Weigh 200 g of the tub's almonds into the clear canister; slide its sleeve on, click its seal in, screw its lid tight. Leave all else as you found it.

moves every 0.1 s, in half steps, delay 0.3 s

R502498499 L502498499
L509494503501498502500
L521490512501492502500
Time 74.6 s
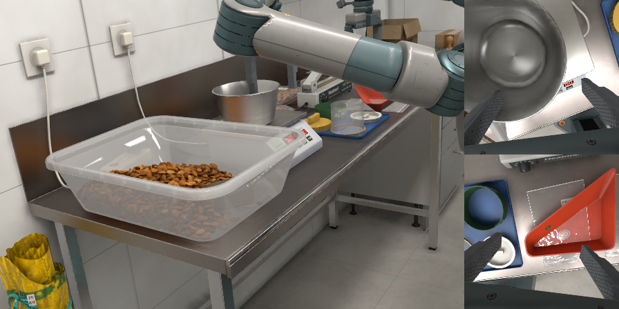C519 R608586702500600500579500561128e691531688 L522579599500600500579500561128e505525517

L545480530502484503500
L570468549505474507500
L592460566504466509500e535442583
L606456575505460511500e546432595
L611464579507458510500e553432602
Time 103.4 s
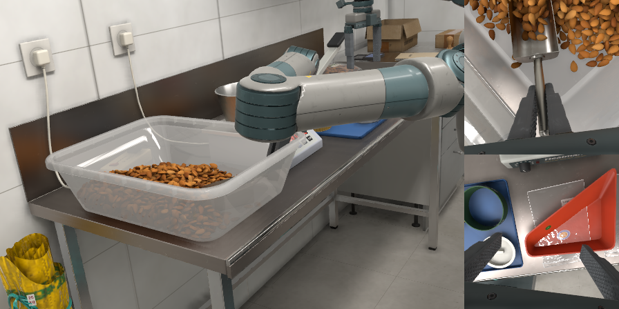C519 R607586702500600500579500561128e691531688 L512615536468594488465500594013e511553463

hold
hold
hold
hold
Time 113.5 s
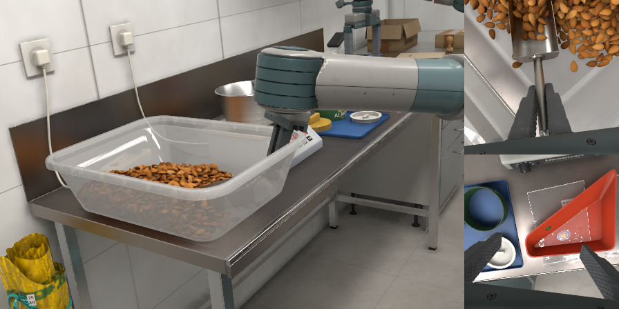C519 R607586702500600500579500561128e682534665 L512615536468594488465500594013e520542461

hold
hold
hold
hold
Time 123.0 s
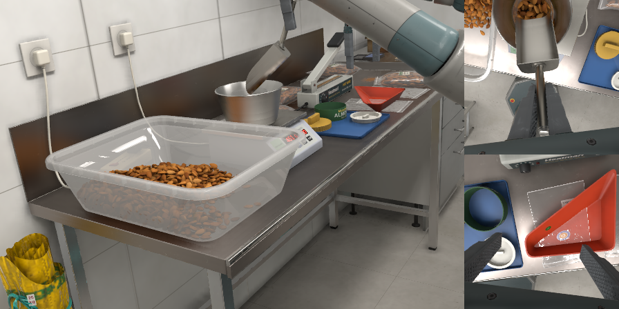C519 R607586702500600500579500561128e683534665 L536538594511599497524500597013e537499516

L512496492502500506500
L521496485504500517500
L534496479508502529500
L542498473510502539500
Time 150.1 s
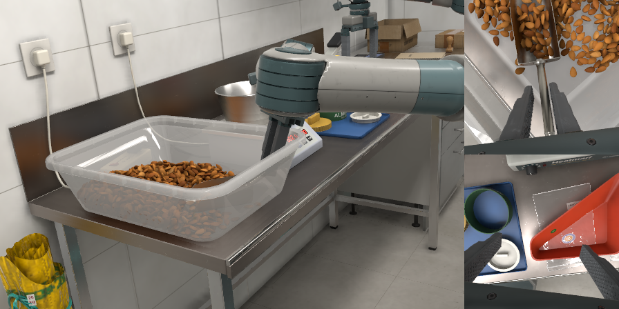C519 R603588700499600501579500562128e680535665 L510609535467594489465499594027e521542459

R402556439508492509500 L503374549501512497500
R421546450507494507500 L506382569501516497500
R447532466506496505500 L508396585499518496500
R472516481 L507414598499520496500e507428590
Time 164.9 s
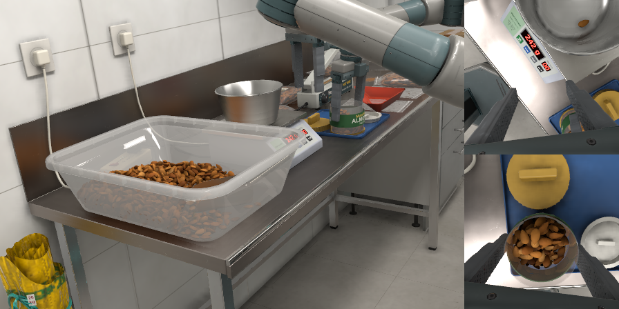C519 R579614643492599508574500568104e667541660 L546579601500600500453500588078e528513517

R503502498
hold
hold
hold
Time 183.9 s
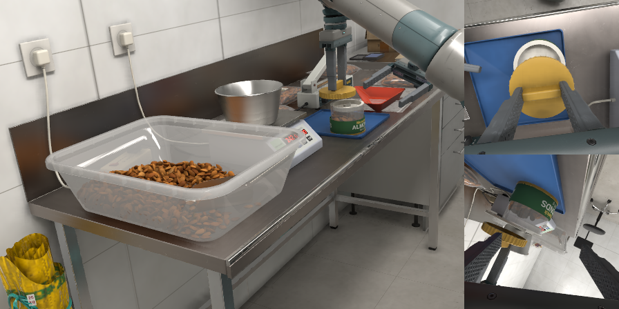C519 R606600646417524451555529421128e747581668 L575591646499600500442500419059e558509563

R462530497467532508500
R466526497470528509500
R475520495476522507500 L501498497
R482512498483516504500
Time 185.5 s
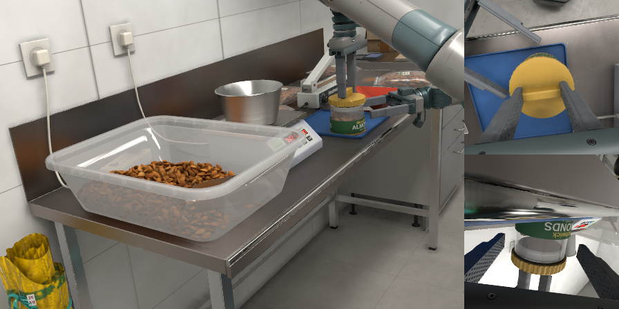C519 R589610645403502477523500403118e741603663 L580597642500600500442500419059e558509562

R450498484 L501508497
R465498488
R481498494
hold
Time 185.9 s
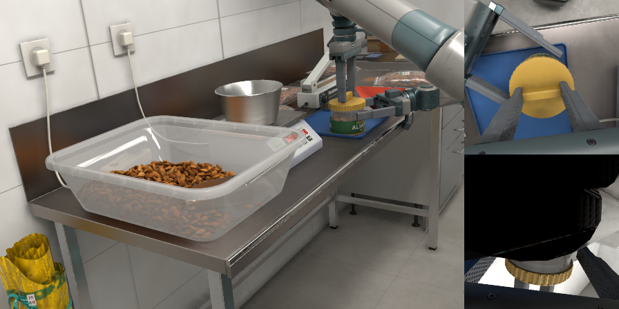C519 R579609642403501477523500403118e730604665 L580599642500600500442500419059e558510563

hold
hold
R499498498500500500460
R499498498500500500460
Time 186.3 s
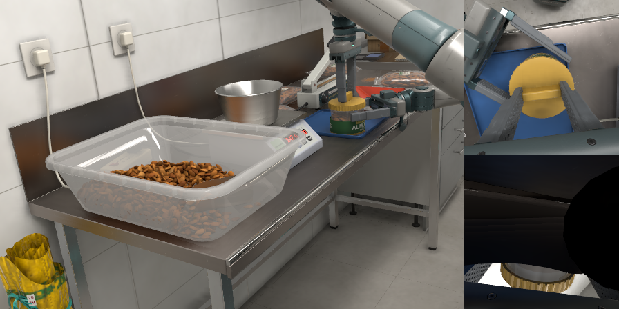C519 R575609641403501478522500403118e725604665 L580599642500600500442500419059e558510563

R501498497500498500460
R499498496500500500490
R499498496500500500490
R501498497500500500490
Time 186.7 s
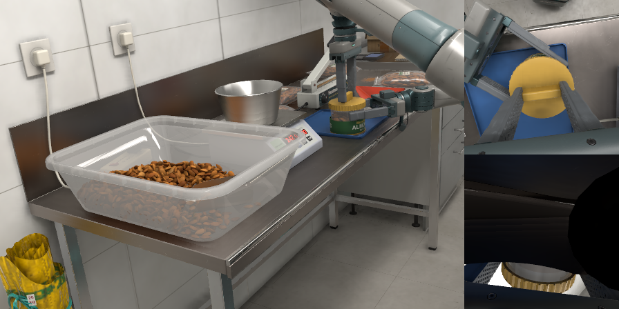C519 R575609641402501478522500402099e725604665 L580599642500600500442500419059e558510563

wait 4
L501506497500514500500
L501506497500532500500
L501506497500564500500
L501506497500594500500
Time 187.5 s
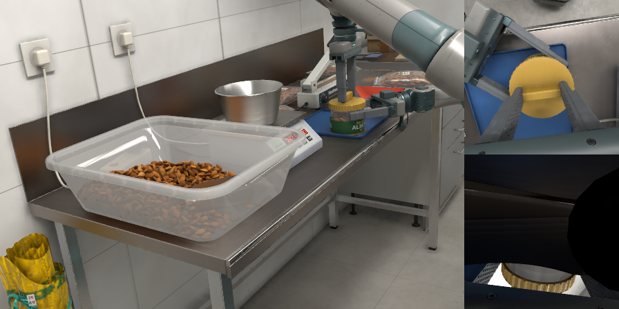C519 R575609641402501478522500402099e725604665 L580599642500600500442500419059e558510563

L501506497500620500500
L501506497500634500500e475542505
L501506497500642500500
L501506497500644500500
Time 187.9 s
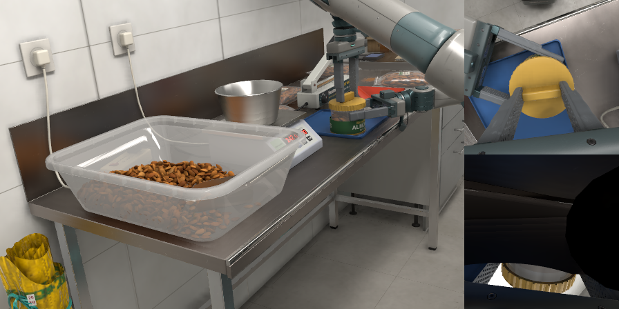C519 R575609641402501478522500402099e725604665 L580599642500600500423500437059e556512563

L501506497500644500500
L501506497500644500500
R498498497 L501506497500644500500e483540507
L501504497500646500500
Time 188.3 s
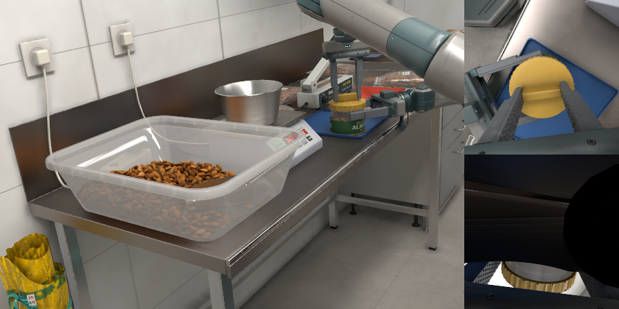C519 R575609641402501478522500402099e726604665 L580599642500600500400500505059e552518563

L501504497500646500500
L501504497500646500500
L501504497500644500500e490536507
L501504497500644500500
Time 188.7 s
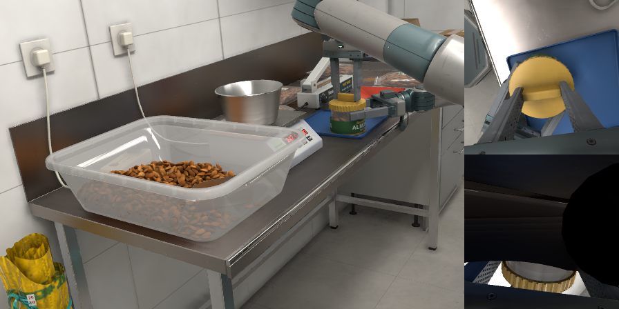C519 R575609641402501478522500402099e726604665 L580600642500600500432500574059e549523563

L502504496500640500500
L502504496500632500500
L502504496500606500500
L502502496500578500517
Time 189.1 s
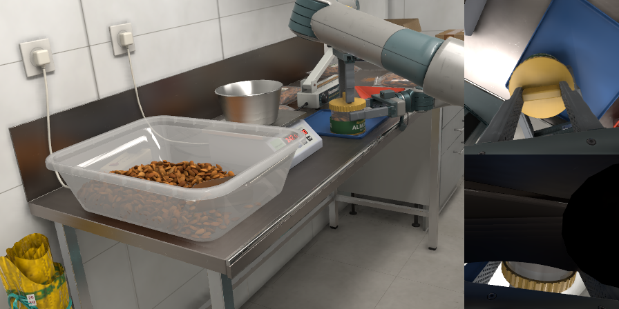C519 R575609641402501478522500402099e726604665 L580600642500600500504500600059e547528564

L502502496500546500500
L499500498500524500500
hold
hold
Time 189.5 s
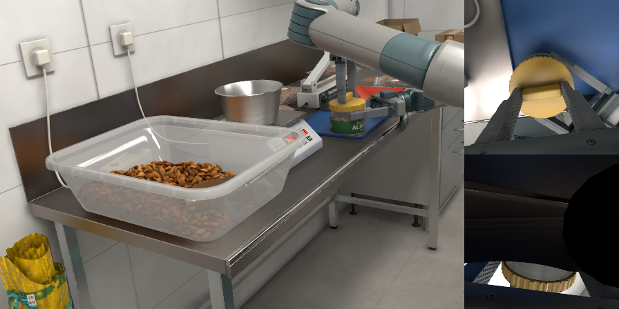C519 R575609641402501478522500402099e725604665 L580600642500600500561500579076e545532564

L501498497
L501498497500498500500
L501498497500488500500e503496501
L501498497500472500500
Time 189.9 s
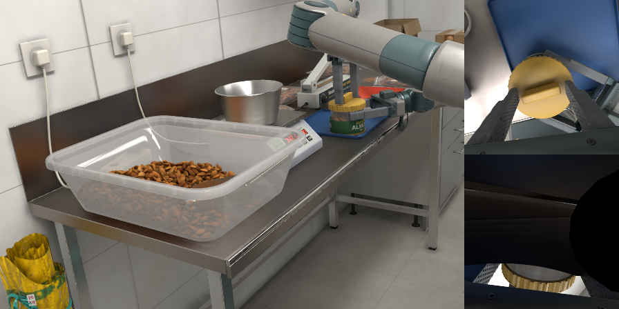C519 R575609641402501478522500402099e725604665 L580600642500600500569500572076e545533564

L501498497500440500500
L501498497500412500500
L499498496500388500500e508478497
L499498496502374499500
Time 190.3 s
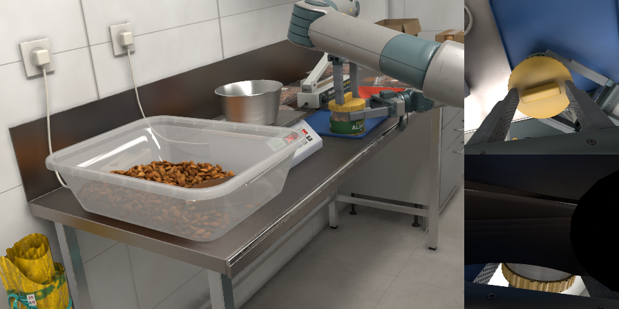C519 R575609641402501478522500402099e725604665 L580600642500600500565500576076e546532564

L499498496502366499500
L501498497500364500500
L499498498500364500500
L499498498500364500500
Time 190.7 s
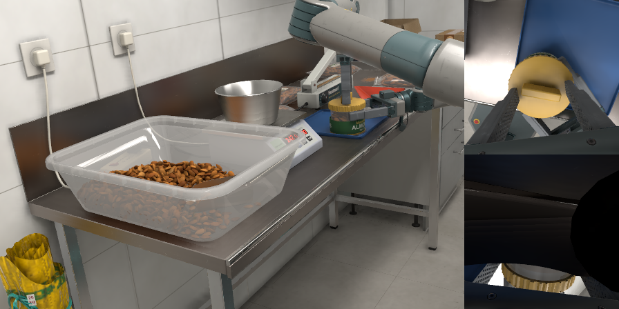C519 R575609641402501478522500402099e725604665 L580601642500600500517500598076e547529564

L499496498500362500500e516472501
L499498496500362500500
L501498497500362500500
L501498497500362500500
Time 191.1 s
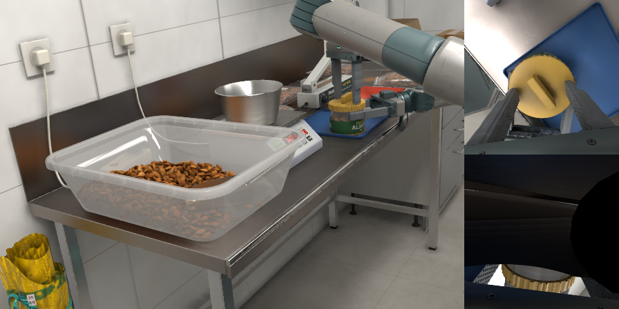C519 R575609641402501478522500402099e725604665 L580600642500600500446500584076e548525564

L501498497500364500500e523468501
L501496497500364500500
L501498497501368502500
L501498497501376502500
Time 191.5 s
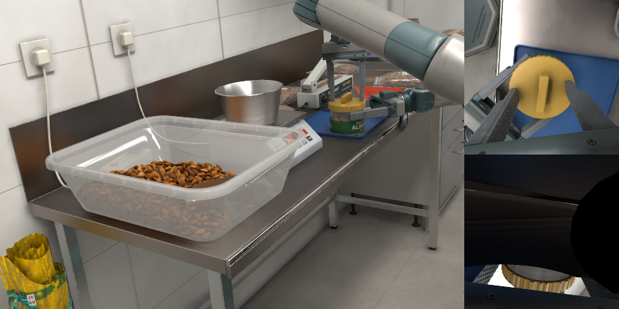C519 R575609641402501478522500402099e725604665 L580600642500600500406501533076e550520563

L499498496500402500500
L499498496500428500500
L498498497500458500500
hold
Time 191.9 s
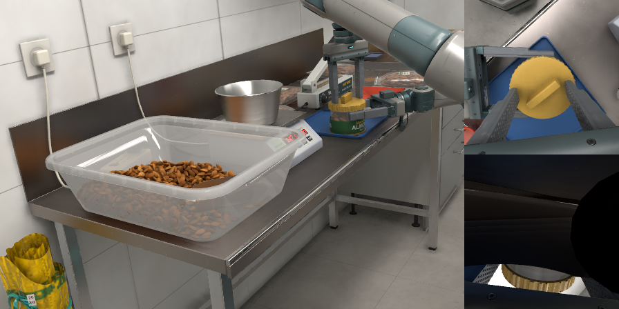C519 R575609641402501478522500402099e725604665 L580600642500600500411500453076e554514563

hold
hold
hold
L501498497500500500460
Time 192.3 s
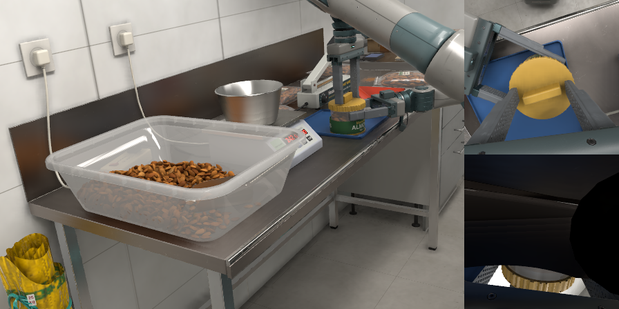C519 R575609641402501478522500402099e725604665 L580600642500600500431500428076e556512563

L501498497500500500460
L501498497500500500460
L501498497500500500490
L501498497500502500490
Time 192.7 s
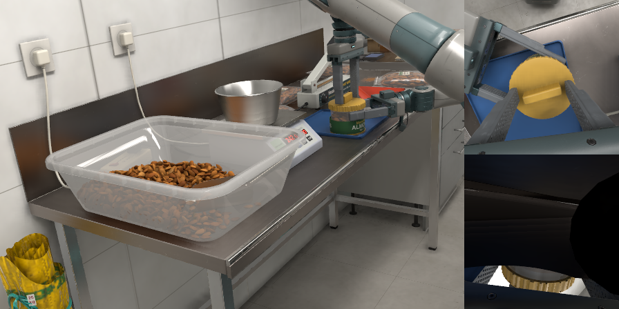C519 R575609641402501478522500402099e725604665 L580600642500600500431500427074e556512563

L501504497500502500490
L501508497
L501514497500500500500
L501518497500502500500
L501520497500514500500
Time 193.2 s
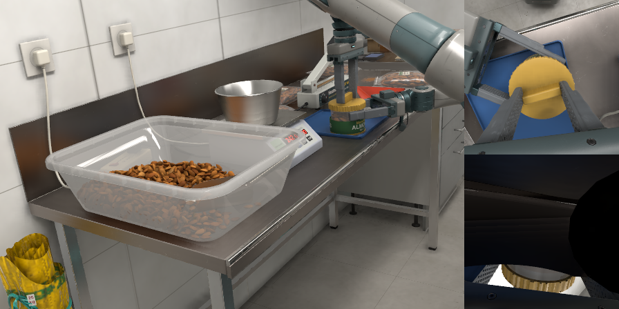C519 R575609641402501478522500402099e725604665 L580600642500600500431500428060e556512563

L501520497500534500500
L501520497500568500500
L501520497500602500500e480536506
L501520497500628500500e477542506
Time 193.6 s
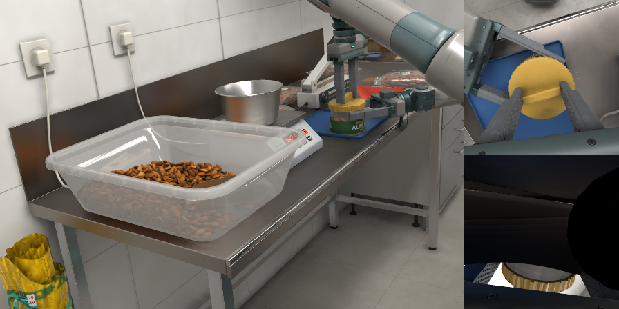C519 R575609641402501478522500402099e725604665 L580600642500600500431500428060e556512563

L501520497500642500500e476546507
L501520497500648500500e475550505
L501518497500650500500e476550507
L501518497500652500500e478550508
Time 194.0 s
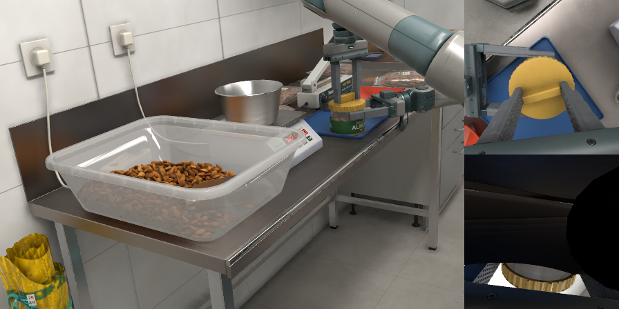C519 R575609642402501478522500402099e725604665 L580600642500600500406500466060e553516563

L502518499500652500500e480548506
L503518498500652500500e483546507
L503518498500652500500e484546509
L503518498500652500500e486544507
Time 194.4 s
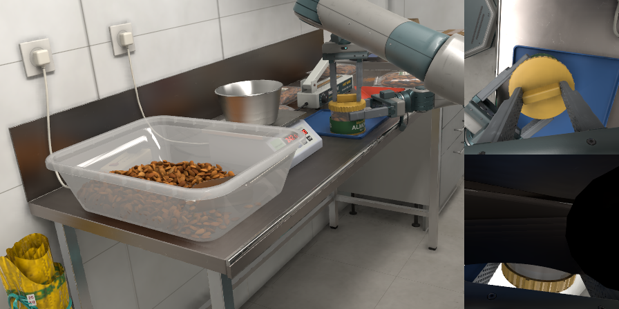C519 R575609642402501478522500402099e725604665 L580601642500600500410500544060e550521563

L502518496500652500500e486544507
L502518496500650500500e488540508
L502516496500644500500
L502516496500628500500
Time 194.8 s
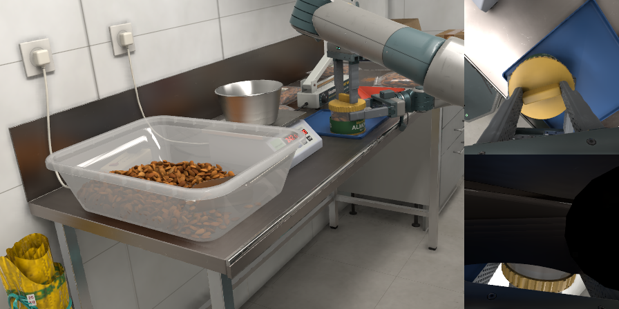C519 R575609642402501478522500402099e725604665 L580601642500600500471500596060e547527564

L502516496500610500500
L502516496500584500500
L502516496500560500500
L502516496500538500500
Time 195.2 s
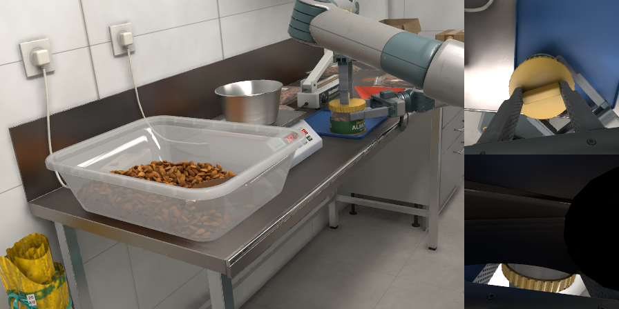C519 R575609642402501478522500402099e725604665 L580601642500600500546500589060e546531564

hold
hold
hold
hold
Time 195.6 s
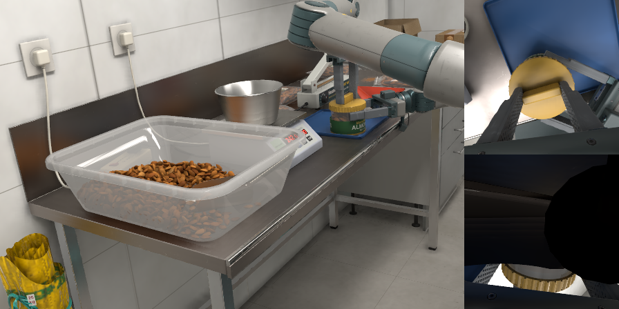C519 R575609642402501480520500402099e726604665 L580601643500600500573500568060e545533565

L501506494499506498500
L501500494499502498500
L501498494499500498500
R499498496502492499525 L501498494499500498522
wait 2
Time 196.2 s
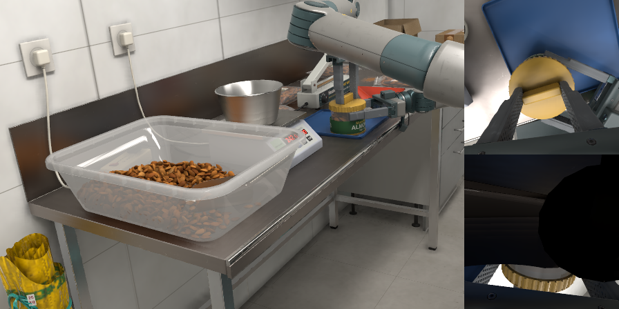C519 R575609642402501480520500402099e726604665 L580601643500600500574500568060e545533564

R501498497500498500500
hold
L501498497
hold
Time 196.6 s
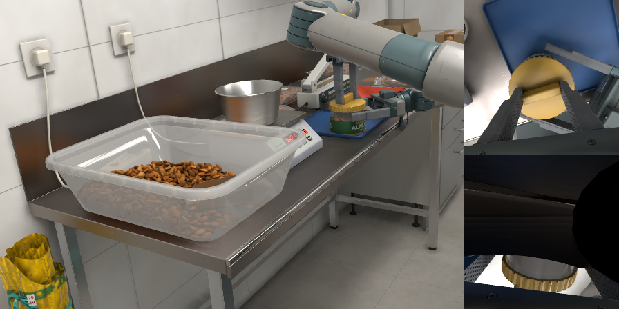C519 R575609641403501478522501403124e725604666 L580601642500600500574500568067e545533564

hold
R502498496 L501496497
R513498501 L501486497
R529496504 L501472497
R560492512 L501444497
R587488517 L501420497
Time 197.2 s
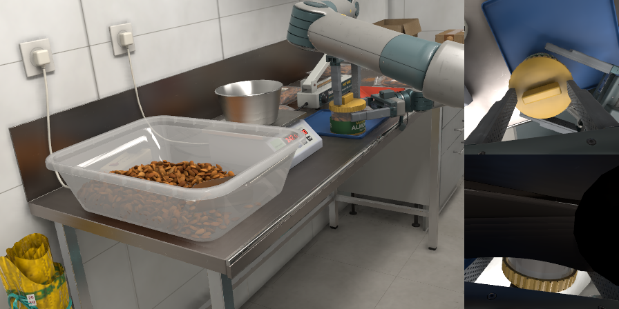C519 R575609641403501477523500403124e725604666 L580601642500600500574500567082e545533564

R610486521 L501396497e523448498
R619486525 L501388497e528442498
R615486522 L501392497
R604486520 L499404496
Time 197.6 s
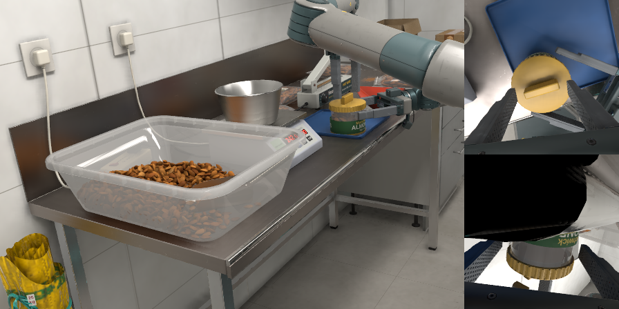C519 R583609643403501478522500403124e733603665 L580594642500600500574500567082e546530564

R579488516 L499426496
R554492511 L499448496
R529496504 L501470497
hold
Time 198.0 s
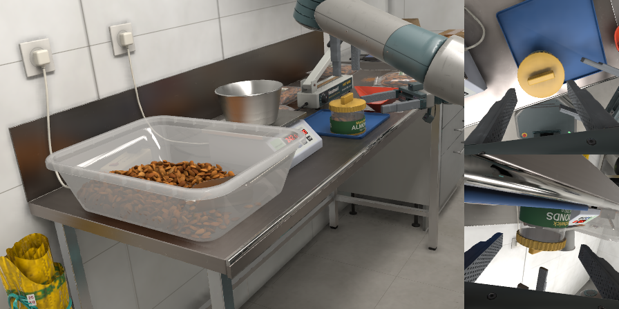C519 R599607647402501478522500402124e752601660 L580579642500600500574500567082e550521563

hold
R501496497
hold
hold
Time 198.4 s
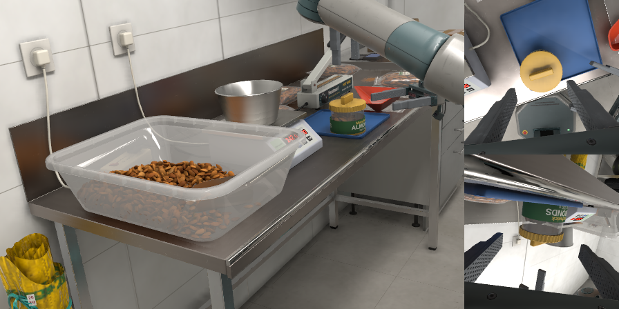C519 R608606649403501478522500403124e758601657 L580571642500600500574500567082e552518563

hold
hold
hold
hold
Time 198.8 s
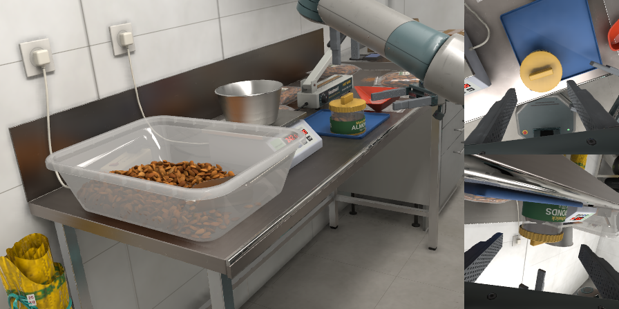C519 R608606649403501478522500403124e758601657 L580571642500600500574500567082e552518563

hold
hold
hold
hold
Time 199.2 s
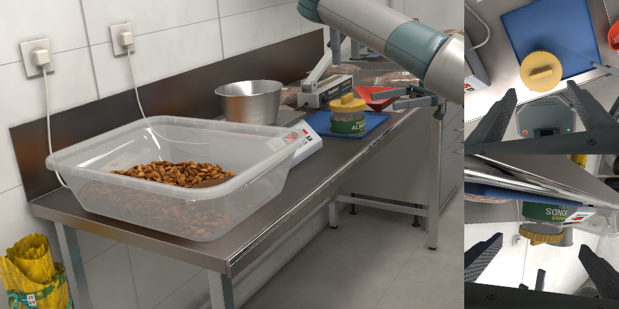C519 R608606649403501478522500403124e759601657 L580571642500600500574500567082e552518563

done
